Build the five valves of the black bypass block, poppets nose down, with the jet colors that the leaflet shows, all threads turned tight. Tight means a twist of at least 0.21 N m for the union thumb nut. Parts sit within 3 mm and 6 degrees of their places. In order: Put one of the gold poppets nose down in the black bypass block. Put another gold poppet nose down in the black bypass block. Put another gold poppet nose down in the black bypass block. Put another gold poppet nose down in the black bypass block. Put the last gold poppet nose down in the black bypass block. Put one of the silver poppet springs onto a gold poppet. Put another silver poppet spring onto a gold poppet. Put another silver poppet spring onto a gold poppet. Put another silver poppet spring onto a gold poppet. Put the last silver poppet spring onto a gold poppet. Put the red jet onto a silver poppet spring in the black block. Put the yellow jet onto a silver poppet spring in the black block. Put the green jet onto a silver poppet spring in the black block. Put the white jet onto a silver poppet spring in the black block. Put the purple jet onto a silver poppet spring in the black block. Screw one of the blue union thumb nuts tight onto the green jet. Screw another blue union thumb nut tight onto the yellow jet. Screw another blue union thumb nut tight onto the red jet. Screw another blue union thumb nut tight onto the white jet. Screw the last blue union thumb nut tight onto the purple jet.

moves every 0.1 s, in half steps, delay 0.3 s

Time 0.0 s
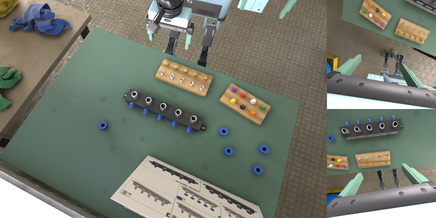C569 R503637362500600500404500527110e450603415 L572622381499600500404499528110e639586417

hold
B505499500
B518497498
B533494497
B546492496
B551492496
B547492496
B536494497
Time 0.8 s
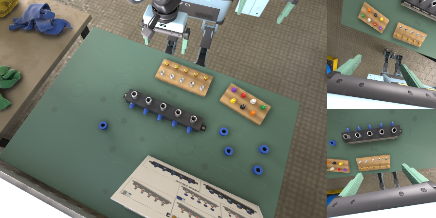C569 R498636354500600499404500528110e446603409 L568622373499600499404499528110e636586410

B520497498
hold
hold
hold
hold
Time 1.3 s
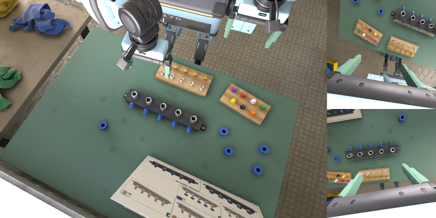C569 R487637336500600500404500529110e436603390 L557622353499600500404499530110e625586389

hold
hold
hold
hold
hold
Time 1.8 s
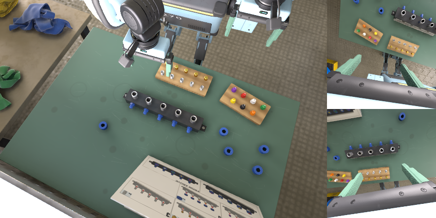C569 R488637337500600500404500529110e436603391 L558622355499600500404499530110e626586389

R483506509500514500500
R464514521500530500500
R441520537500536500500
R424526547500536500500
R412530552500536500500e406508554
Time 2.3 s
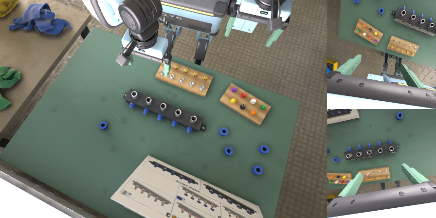C569 R486638338500600500407500536110e434603391 L558622355499600500404499530110e626586389

R410532554502534500500e411508562
R410532556502534500500e415514565
R410532556500534500500
R408532556500536500500e419540563
R408532556502536500500e425548563
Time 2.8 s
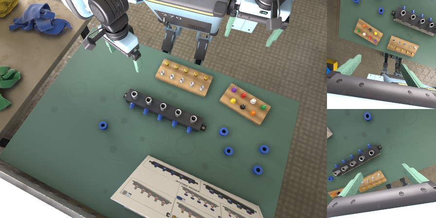C569 R464645351500600500424500565110e412604403 L558622355499600500404499530110e626586389

R408534556502536500500e434542572
R410532554502534500500e442536579
R410530554500534500500e450538578
R412532556500534500500e454550576
R420530551502534500500e462556567
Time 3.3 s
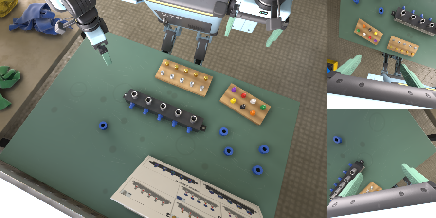C569 R442654365500600500447500585110e391614422 L558622355499600500404499530110e626586389

R427526544502536502500e471546563
R445520533500536502500e484526550
R466512521500532500500
R485506509500520500500
hold
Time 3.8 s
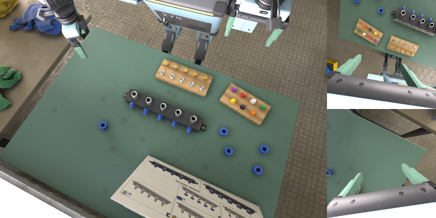C569 R417662380500600500480500598110e379627442 L558622355499600500404499530110e626586389

hold
hold
hold
L502500500
L508500497500498500500
L514500497498494502500
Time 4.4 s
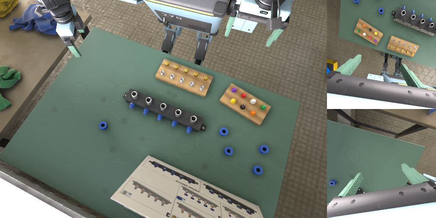C569 R414663381500600500492500600110e378629447 L558622355499600500404499530110e626586389

L522500494498492504500
L530502493498490504500e523510516
L536504493498486504500e526512522
L542504492499484506500e532518523
L547506492499482508500e538526523
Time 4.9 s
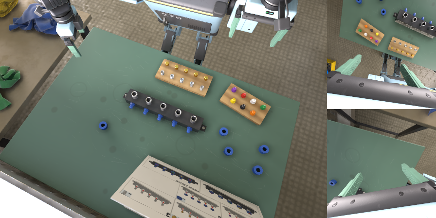C569 R414663381500600500492500600110e378629447 L562622354497600499403498525110e628588390

R500498500 L551510492499480508500e542532525
L553514491499480510500e544538524
L556520493501480512500e546544524
L556526493501480512500e546550522
L552532496503482514500e546556518
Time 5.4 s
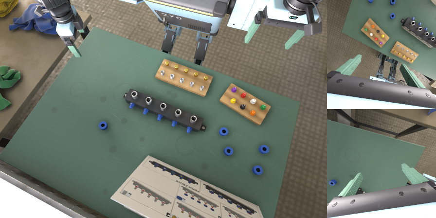C569 R414663381500600500492500600110e378629447 L574624352491600496401491509110e637593396

L548536496505484514500e543560514
L540542495505484516500e541568509
L532550495505486516500e536574503
L522552494507490515500e530574495
L510556495509494515500e525578486
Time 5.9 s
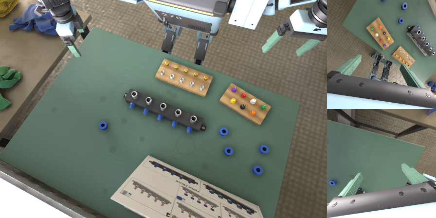C569 R414663381500600499492501600110e378629447 L589632350478598496403478491110e650608401

L498558494509496515500e518576480
L484558495509500513500e512578471
L471554494509504511500e503574460
L459552495509508509500e496568452
L450548498507510507500e487564445
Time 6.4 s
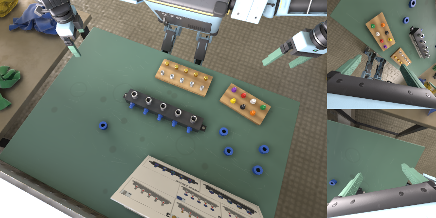C569 R414663381500600500492500600110e378629447 L592647348463593501408464482110e658629399

Re500500502 L442544501504514506500e479558440
L434540504504516502500e472546434
L430532506502518500500e464536431
L428528508500520498500e458522431
L429522512498522494500e456514431
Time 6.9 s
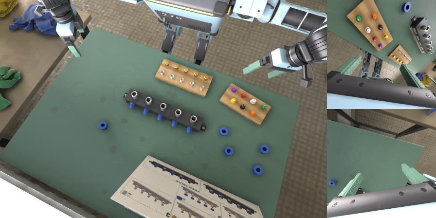C569 R414663381500600500492500600110e378629447 L579660348457590511410458488110e656648386

L431518516495520492500e450500434
L437518519495520490500e451494440
L441514519493520489500e447484442
L448514521491520487500e447482446
L454512520489518487500e448472454
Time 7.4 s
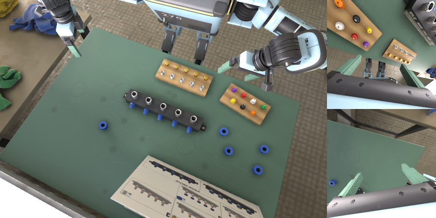C569 R414663381500600500492500600110e378629447 L560667351465592518407463505110e644653367

L460512519489516485500e452468460
L467510517489516485500e455466466
L471510514487514485500e455466470
L477508514487512487500e458468475
L483508511489510487500e462466479
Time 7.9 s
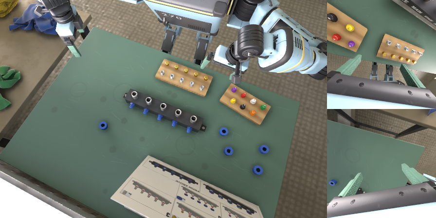C569 R414663381500600500492500600110e378629447 L547671356481597514406478524110e630647353

L487508509491508489500e469470487
L489506507489508491500e471468490
L492506505491506491500e477474492
L496504504493504493500e481484494
L498502502496504494500
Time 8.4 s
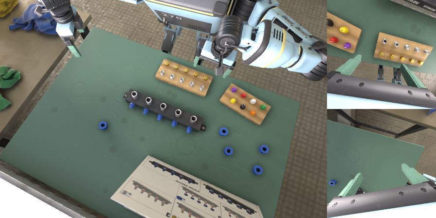C569 R414663381500600500492500600110e378629447 L541673359494600505407492535110e619638347

L498502502
hold
L500500500498500500500
hold
L500500500500500500500
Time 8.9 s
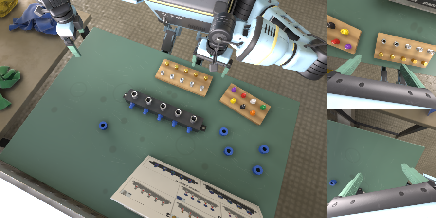C569 R414663381500600500492500600110e378629447 L540674360499600500408499539110e615634345

L500500500502500500460
L500506500500500500460e502496502
L500514500500500500460
L500518500500500500460
L502522500500498500460
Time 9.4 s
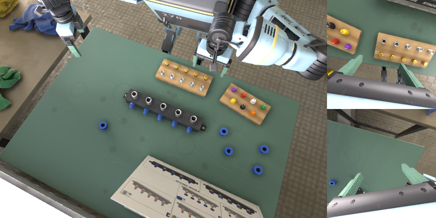C569 R414663381500600500492500600110e378629447 L540674360499600500408499539096e615634345

L502536500500498500468
L500554500
L500556500
L500544500
L500524500
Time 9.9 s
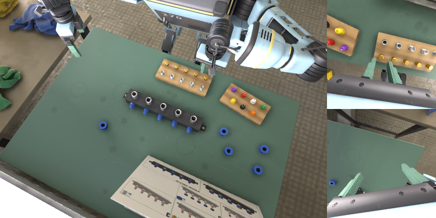C569 R414663381500600500492500600110e378629447 L541682360499600500407500538028e615637345

hold
L500502500
L500500500502498502481
hold
L500500500500500500500
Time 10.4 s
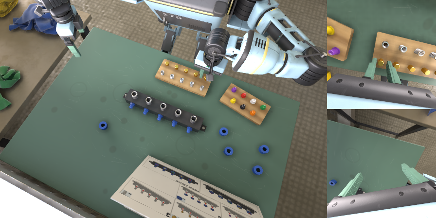C569 R414663381500600500492500600110e378629447 L541690360500600500407500538028e616642344

hold
L500496500
L500480500500500500494
L498460494
L492444473500500500504
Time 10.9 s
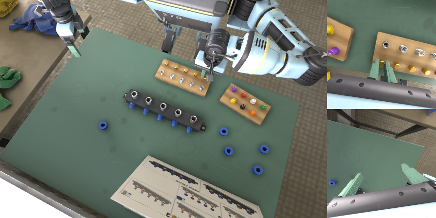C569 R414663381500600500492500600110e378629447 L541690360499600501407499537015e616642345

L483438447e488468499
L475442424e475472494
L470452408e469478491
L467462396
L467470394
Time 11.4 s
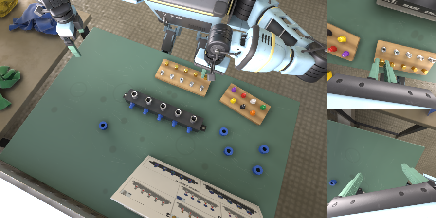C569 R414663381500600500492500600110e378629447 L539678354499600501407499537015e615637345

L467478392
L467488394
L470504406
L475518422e457498490
L486528453e477504494
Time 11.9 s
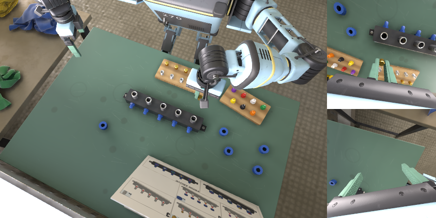C569 R414663381500600500492500600110e378629447 L530668324499600502407498537015e604633341

L495528484
L500522498498500500500
hold
hold
L500502502
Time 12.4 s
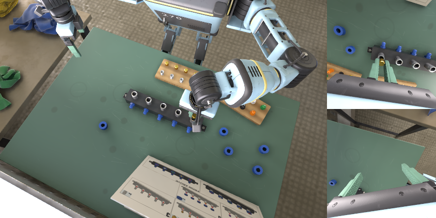C569 R414663381500600500492500600110e378629447 L525673311499600501407499537015e595635339

L502510502
L502520502
L500524502
L500522500
L500512500
hold
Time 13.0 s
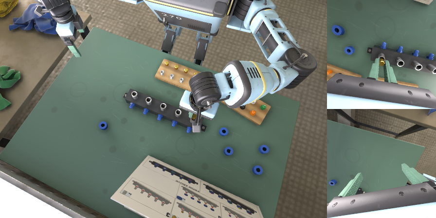C569 R414663381500600500492500600110e378629447 L526676311499600501407499537015e596636338

hold
L500500500500500500513
hold
hold
hold
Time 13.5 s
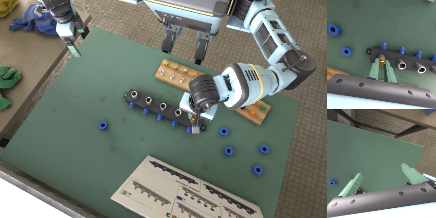C569 R414663381500600500492500600110e378629447 L526679311499600501407499537015e597638338

L500498500
L500486500
L501470506
L503462534
L506464568
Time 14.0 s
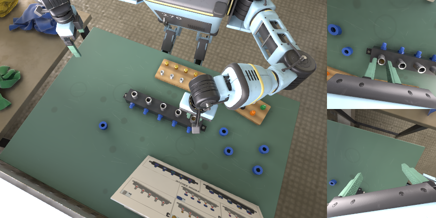C569 R414663381500600500492500600110e378629447 L526678311499600501407499537028e597638338

L510478593e529486510
L511494607e529490510
L510504614e525494508
L512512613e515494507
L511518611
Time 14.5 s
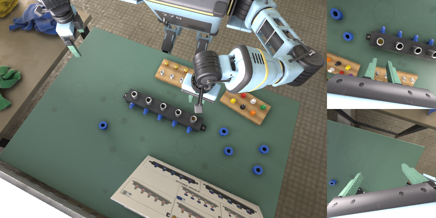C569 R414663381500600500492500600110e378629447 L527670327499600500407499537028e600634340

L511526609
L510538595
L506546576
L504546544
L501536516
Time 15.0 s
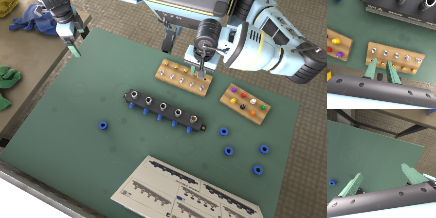C569 R414663381500600500492500600110e378629447 L530675356499600500407499537028e604633341

L500522504
hold
hold
hold
L500514498
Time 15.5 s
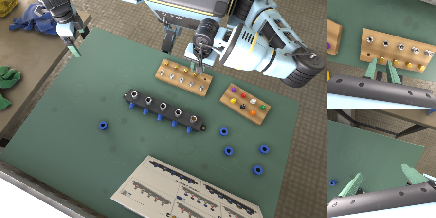C569 R414663381500600500492500600110e378629447 L530684364499600501407499537028e603638340

L498528498e502510498
L498528500
L498518502
L500510502
hold
hold
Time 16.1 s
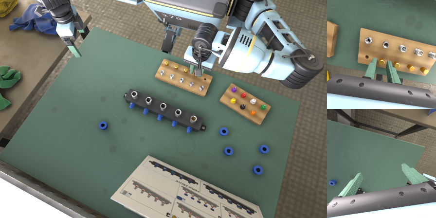C569 R414663381500600500492500600110e378630447 L530688364499600501407499537028e603639340

L500498500500498500481
hold
hold
hold
L500498498
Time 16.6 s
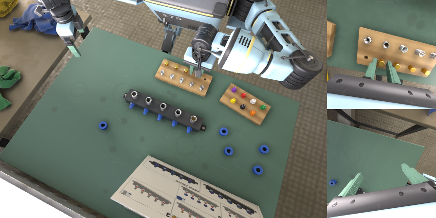C569 R414663381500600500492500600110e378630447 L530690364499600501407499536020e603640340

L500482498
L498464496500500500504
R500500500 L490446477
L480438452
L470442426
L464452411e472480496
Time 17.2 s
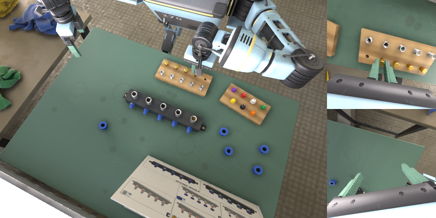C569 R414663381500600500492500600110e378630447 L530687364499600501407499536014e603638340

L460462401e465482495
L460472401e459488493
L459480397e453496492
L459484397e447494492
L462500405e451498494
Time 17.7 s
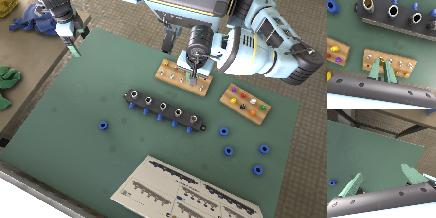C569 R414663381500600500492500600110e378629447 L522671344499600501407498537014e598632340

L467514422496502500500
L480528454
L493532483
L500522498
hold
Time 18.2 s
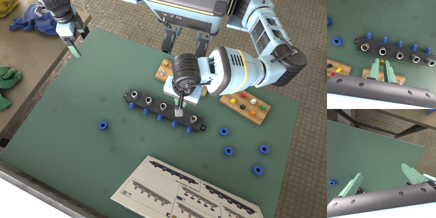C569 R414663381500600500492500600110e378629447 L512669319499600501407499537014e585632338

hold
hold
L500510500
L500520500
L500526500
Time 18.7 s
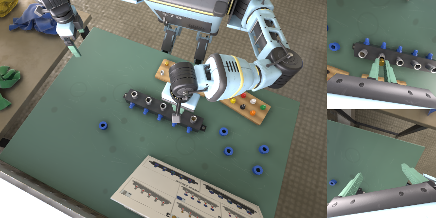C569 R414663381500600500492500600110e378629447 L511673317499600500407499537014e584634337

L500522500
L500514502
hold
hold
hold
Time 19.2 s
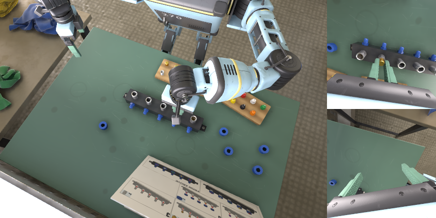C569 R414663381500600500492500600110e378629447 L511678317499600500407499537015e585636337

L500498500500500500513
hold
hold
hold
L500492500
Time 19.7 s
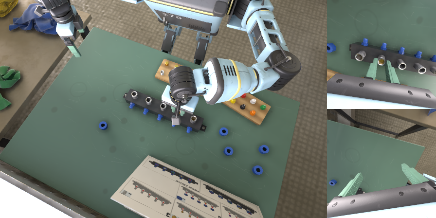C569 R414663381500600500492500600110e378629447 L511679317499600500407499537028e585637337

L500478500
L502466518
L508462549
L515470579e525480506
L518486599e529486506
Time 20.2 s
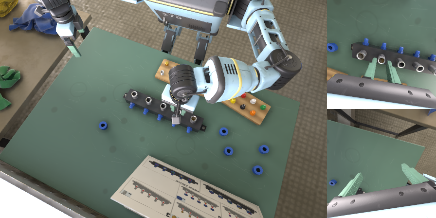C569 R414663381500600500492500600110e378629447 L511676317499600500407499537028e585636337

L519500609e522494504
L517508609502498500500e520492504
L517516611
L519522609
L519530601
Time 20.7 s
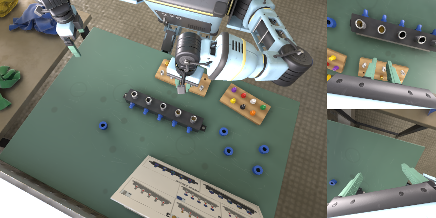C569 R414663381500600499492501600110e378629447 L515671338499600499407499537028e590632338

L515542583
L509546557
L504542528
L501528508
L500512500
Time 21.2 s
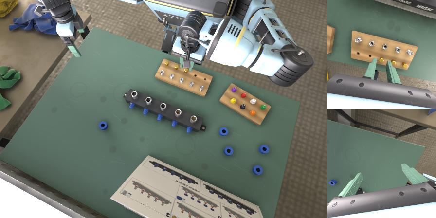C569 R414663381500600500492500600110e378629447 L519679367499600500407499537028e591632338

hold
L500500500
hold
L500510500
L500524500
L500530502
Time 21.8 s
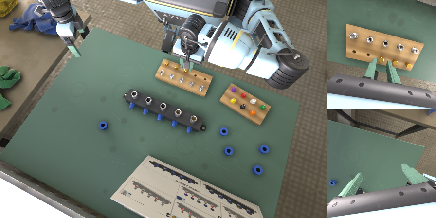C569 R414663381500600500492500600110e378629447 L520684369499600500407499537028e590636338

L500522502
L500514500
hold
hold
L500500500500500502481
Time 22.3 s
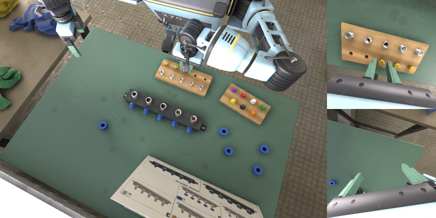C569 R414663381500600500492500600110e378629447 L520689369499600501407499537028e590639337

hold
hold
hold
L498496500
L500482500
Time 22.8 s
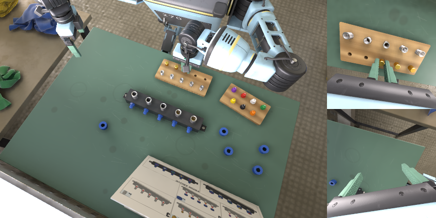C569 R414663381500600500492500600110e378629447 L520690369499600501407499537015e590639337

L498464496500500498504
L488446477e494466504
L476436454e494464504
L464440431e488472503
L457454415e474480502
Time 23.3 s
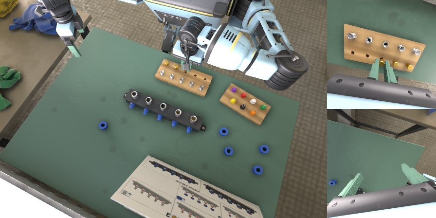C569 R414663381500600500492500600110e378629447 L519684368499600501407499537015e590637337

L452462406
L450468402
L449476400
L452486402
L454502412
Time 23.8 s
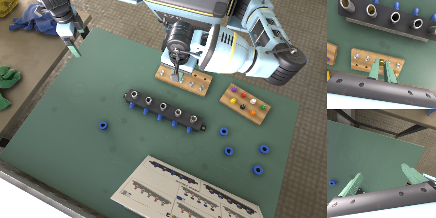C569 R414663381500600500492500600110e378629447 L509671347500600502407499537015e585630338

L462514425e458506502
L478526454e478510500
L493532483e496510498
L498524498e500508498
hold
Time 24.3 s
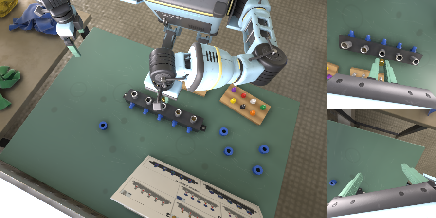C569 R414663381500600500492500600110e378629447 L497670324499600502407499537015e572631338

hold
L500500500
L500502500
L502510500
L502518502
L500522502
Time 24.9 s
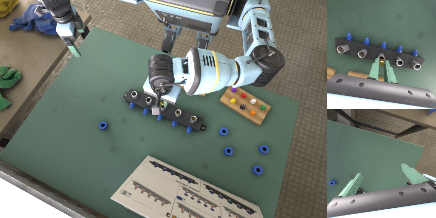C569 R414663381500600500492500600110e378629447 L497674323499600501407499537015e571632338

L500522500
hold
L500506500500502500500
hold
hold
